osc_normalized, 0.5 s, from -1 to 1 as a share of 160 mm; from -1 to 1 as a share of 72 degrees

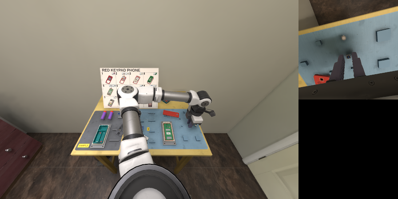R 616 -263 27, 0 1 -100, -100 0 0, 18. Base. Head 0 43. Camera 253 0 585, 73 0 -68, 0 -100 0

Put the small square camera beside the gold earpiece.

[0.003, 0.001, -0.022, 0.000, 0.001, -0.002, 0.85, 0.000, 0.000, 0.000, 0.000, 0.000]
